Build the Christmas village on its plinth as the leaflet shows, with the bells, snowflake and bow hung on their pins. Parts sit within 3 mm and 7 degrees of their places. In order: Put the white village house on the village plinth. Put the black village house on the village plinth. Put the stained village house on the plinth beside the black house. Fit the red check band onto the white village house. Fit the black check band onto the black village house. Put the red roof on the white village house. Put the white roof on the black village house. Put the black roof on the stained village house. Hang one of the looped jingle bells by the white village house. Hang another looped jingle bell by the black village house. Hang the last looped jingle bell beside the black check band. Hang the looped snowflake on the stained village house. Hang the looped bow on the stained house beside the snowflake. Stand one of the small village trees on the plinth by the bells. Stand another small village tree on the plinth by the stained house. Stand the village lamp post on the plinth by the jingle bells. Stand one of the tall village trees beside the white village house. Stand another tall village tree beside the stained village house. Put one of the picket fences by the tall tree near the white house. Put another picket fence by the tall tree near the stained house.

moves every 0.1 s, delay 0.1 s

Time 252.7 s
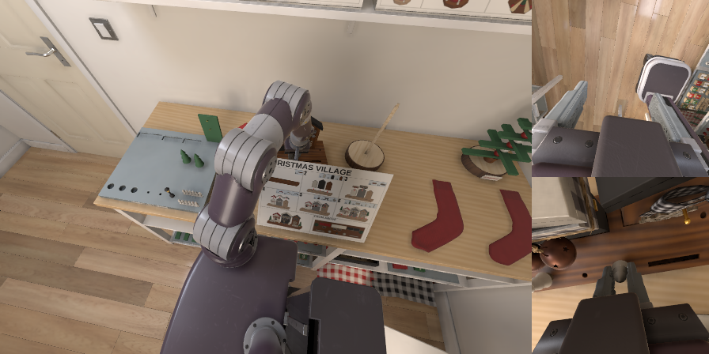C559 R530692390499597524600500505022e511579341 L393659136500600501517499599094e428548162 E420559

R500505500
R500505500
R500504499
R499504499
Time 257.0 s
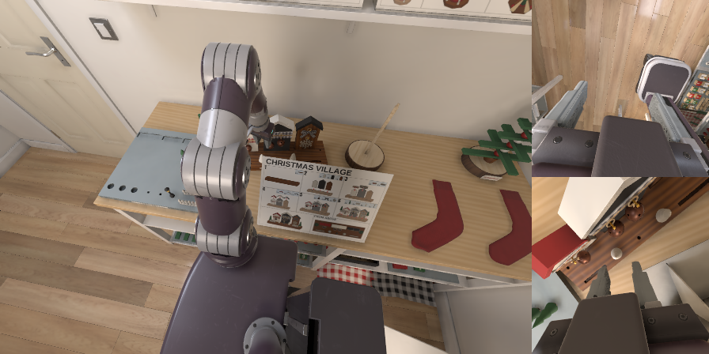C559 R495666385510598517588499452035e485554332 L393659136500600501517499599094e428548162 E420559

R447505480498515502500
R447506480499515502500
R446506480499516502500
R446505481499516503500
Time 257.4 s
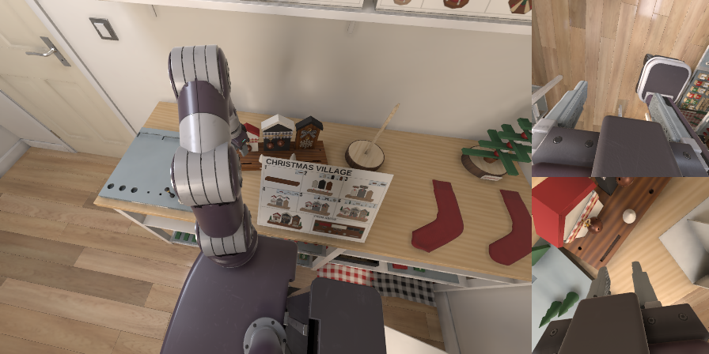C559 R473667377513598513575499434035e472554329 L393659136500600501517499599094e428548162 E420559

R446505481498515503500
R447505480498515503500
R447505481499516503500
R447505480499516503500
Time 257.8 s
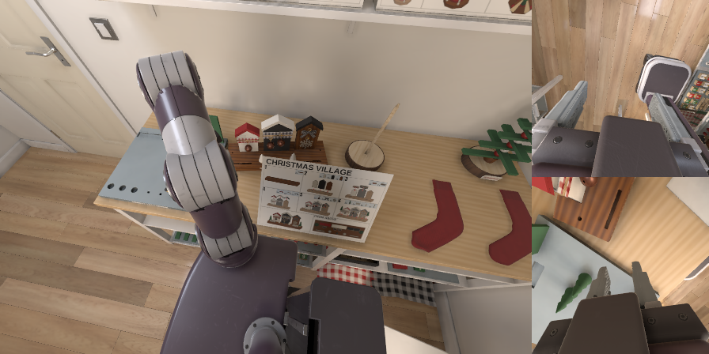C559 R451669369514599509558499419035e460556326 L393659136500600501517499599094e428548162 E420559

R446505480499515503500
R446506480499515502500
R447507480499516502500
R449510479499517501500
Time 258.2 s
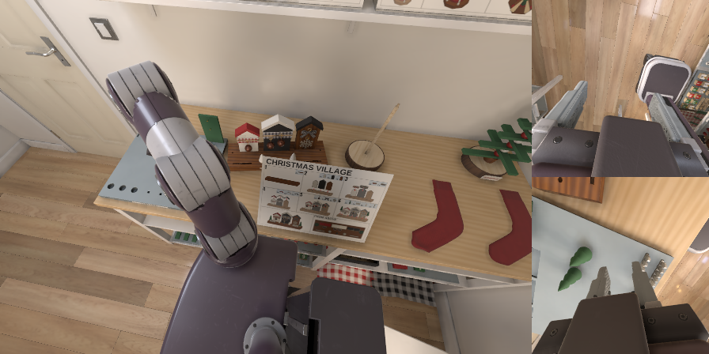C559 R429671361514599506538500408035e448560324 L393659136500600501517499599094e428548162 E420559

R451514479499517500500
R458518478500516499500
R467521479500515497500
R476520482500512497500
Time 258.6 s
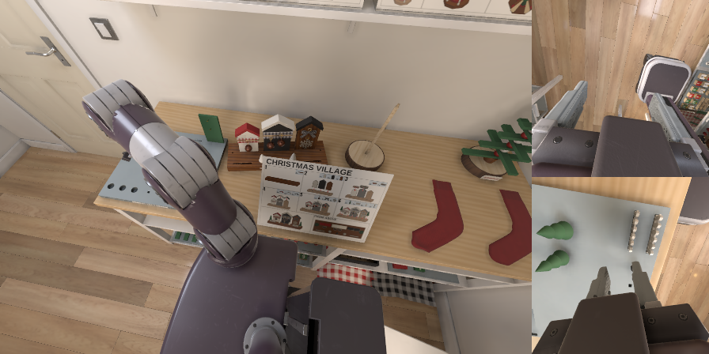C559 R410677353517599502515500401035e435567321 L393660136500600501517499599094e428548162 E420559

R483516486500509497500
R491510492500505499500
hold
hold
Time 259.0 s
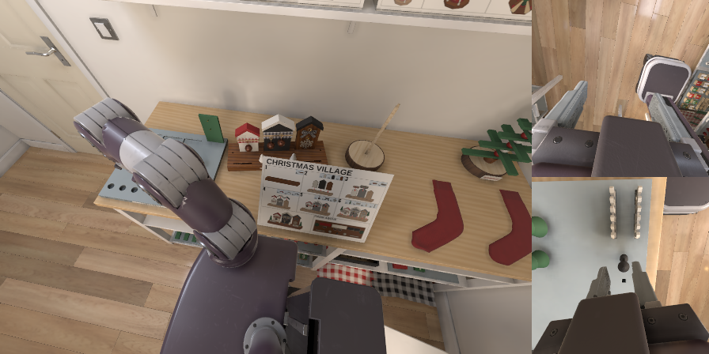C559 R402684347522598500501500400035e428575320 L393660136500600501517499599094e429548162 E420559

hold
hold
hold
R502499500
hold
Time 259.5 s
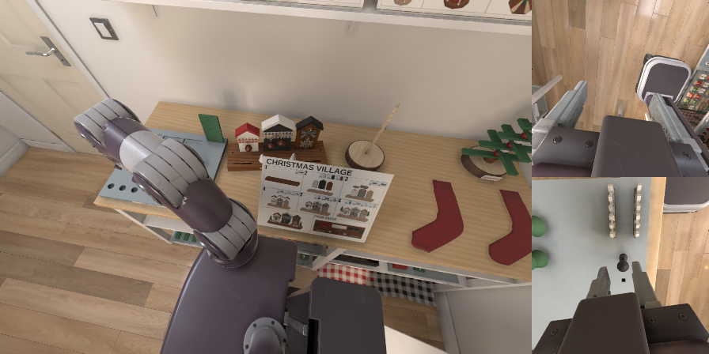C559 R402684347521598500501500400035e428575320 L393660136500600501517499599094e428548162 E420559

hold
hold
R502504499
R503510497499500500500
R502512497
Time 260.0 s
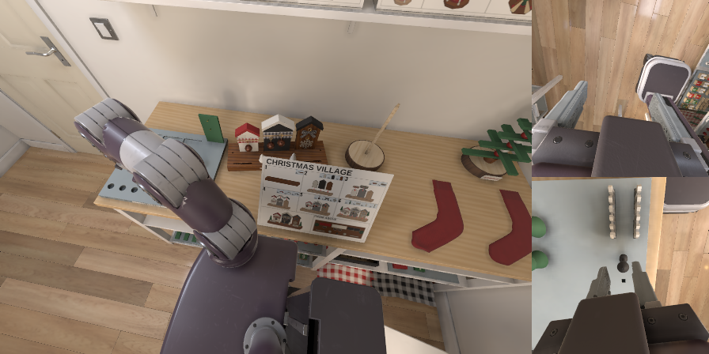C559 R403684347521598500501500400035e428575320 L393660136500600501517499599094e428548162 E420559

R501511499
R501510500
R502509500
R501505500
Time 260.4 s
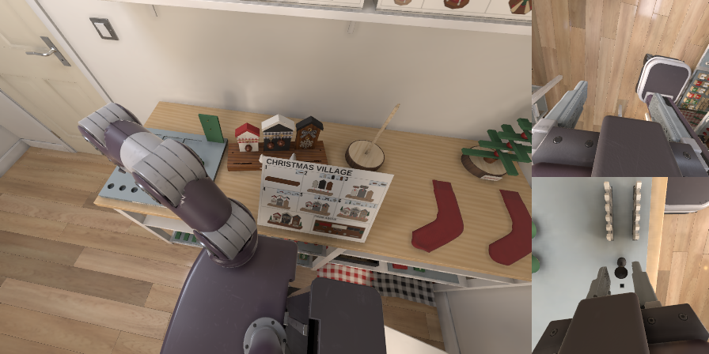C559 R403689346521598499501499400035e426578321 L393660136500600501517499599094e428548162 E420559

hold
hold
R501500499500500500481
hold
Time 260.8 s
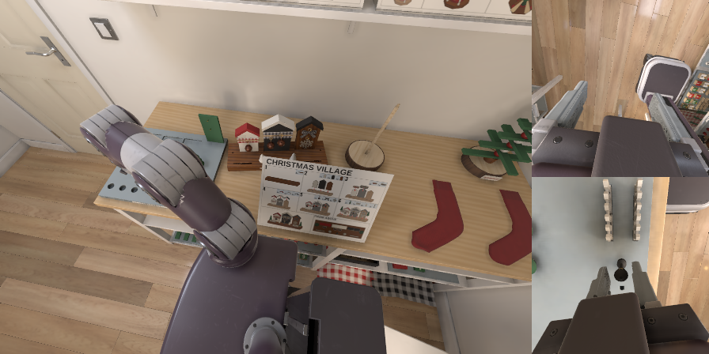C559 R403691346521598499501499400035e426580322 L393660136500600501517499599094e428548162 E420559

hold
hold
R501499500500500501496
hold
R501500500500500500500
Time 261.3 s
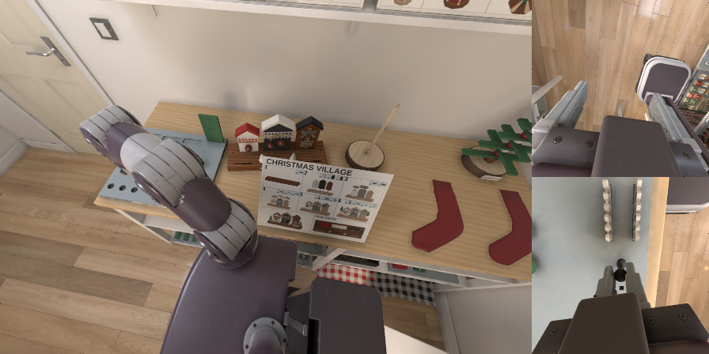C559 R403691346521598499501499400019e426579321 L393660136500600501517499599094e428548162 E420559

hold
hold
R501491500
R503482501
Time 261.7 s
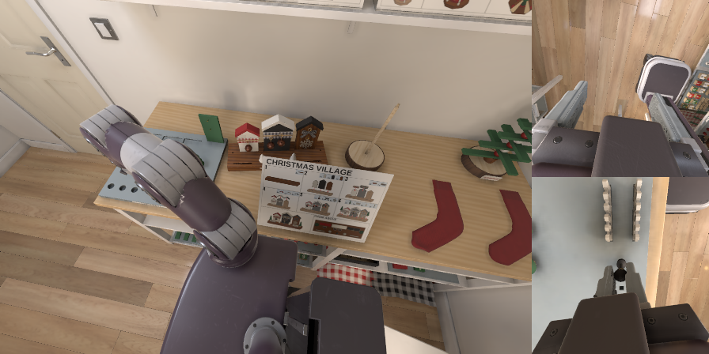C559 R403691346521598499501499400019e426579321 L393660136500600501517499599094e428548162 E420559

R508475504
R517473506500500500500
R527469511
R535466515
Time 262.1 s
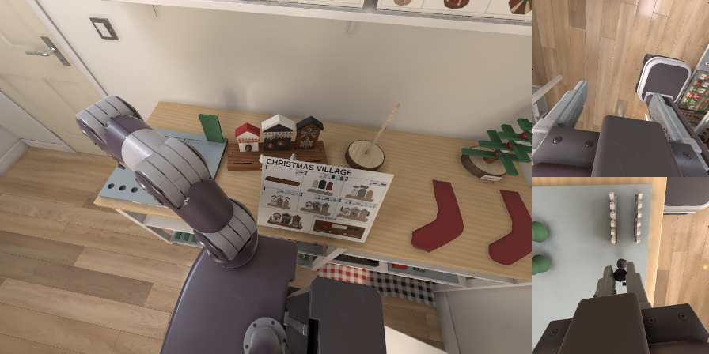C559 R406682347520598500501499400020e430572321 L393660136500600501517499599094e429548162 E420559

R540466518
R544468518500499499500
R547473519500498499500
R550479519500497499500
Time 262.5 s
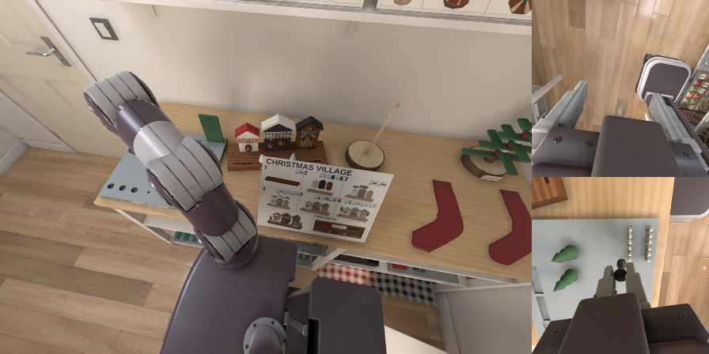C559 R421669354520598500502499400019e443560321 L393660136500600501517499599094e428548162 E420559

R553487518500496499500
R555494517501495498500
R556501516501494498500
R556506516500494499500
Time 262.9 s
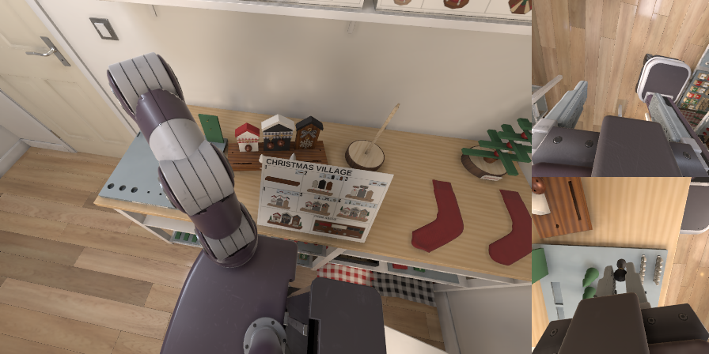C559 R442663362520598501507500400019e455554322 L393660136500600501517499599094e428548162 E420559

R555509516500494499500
R555511517501494499500
R554513517501495499500
R554514518501496499500
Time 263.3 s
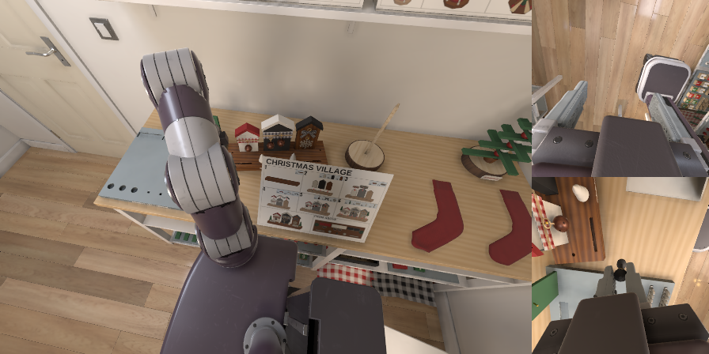C559 R464666369519598503516499401019e466554326 L393659136500600501517499599094e428548162 E420559

R553514519501497499500
R553515520501498499500
R552515521
R552515521501499499500
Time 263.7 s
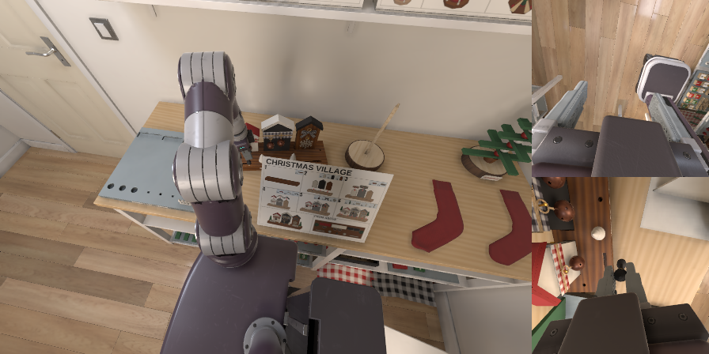C559 R486672376519598504520500402019e477559333 L393659136500600501517499599094e428548162 E420559

R550515520
R547515519501499498500
R538513516
R527511513
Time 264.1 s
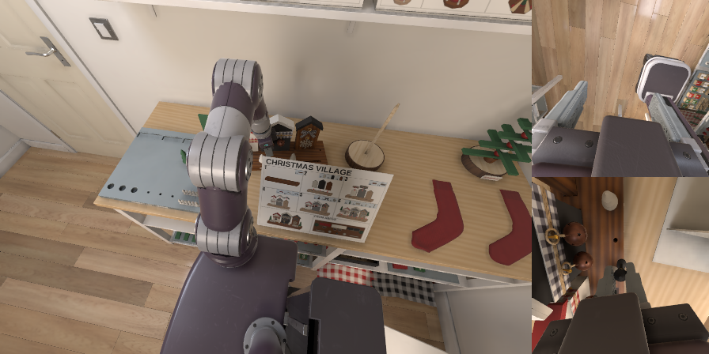C559 R506679384519598504521500402019e488567341 L393659136500600501517499599094e428548162 E420559

R514506507
hold
R500500500500500500500
hold
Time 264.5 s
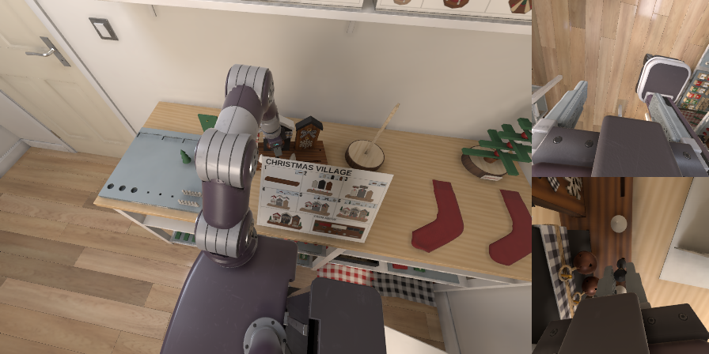C559 R513682388520598505522500402019e492570343 L393659136500600501517499599094e428548162 E420559

hold
hold
R501501499
R501503498
R501504498500500499500
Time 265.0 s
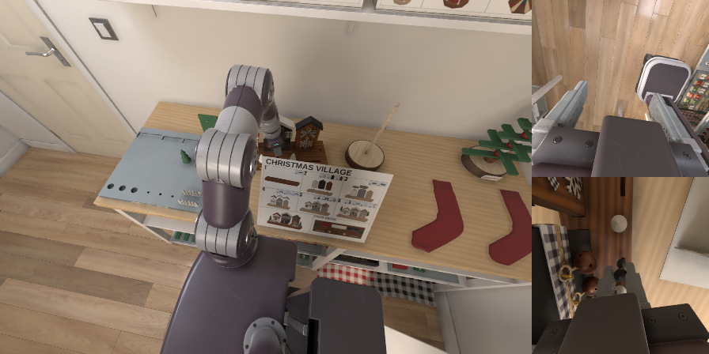C559 R513682388520598504522500402019e492571343 L393659136500600501517499599094e428548162 E420559

R500504499
R500504499
R500504499
R500504499
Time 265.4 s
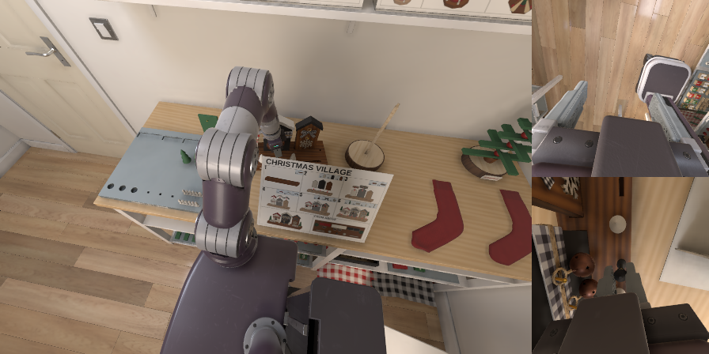C559 R513685387521598504522500402019e492572344 L393659136500600501517499599094e428548162 E420559

R500504500501500500500
R500504500
R500504500
R500504500
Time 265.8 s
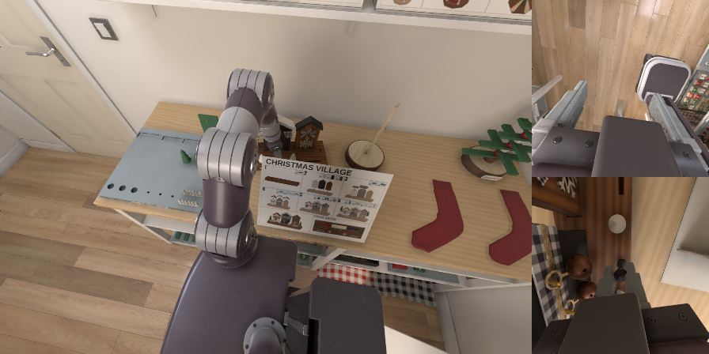C559 R513686387521598505522500402019e492574344 L393659136500600501517499599094e428548162 E420559

R500504500
hold
hold
hold
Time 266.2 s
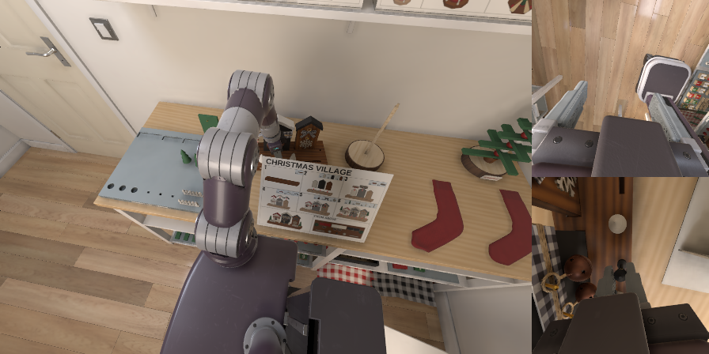C559 R513688388521598505522501402019e492575345 L393660136500600501517499599094e428548162 E420559

R500500500500500500500
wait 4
R500499500
hold
hold
R500499500500500500510
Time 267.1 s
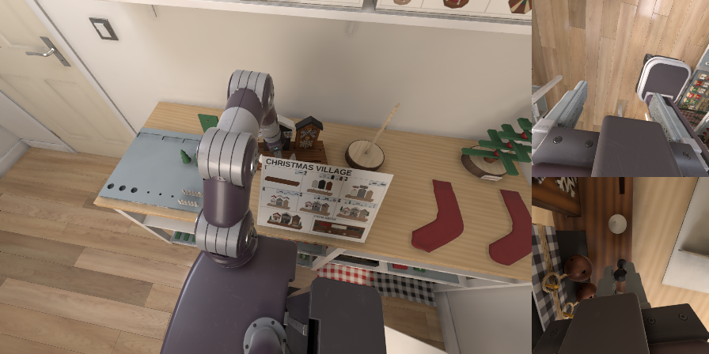C559 R513687388521598505522500402019e492574345 L393659136500600501517499599094e428548162 E420559

hold
hold
R500500499
hold
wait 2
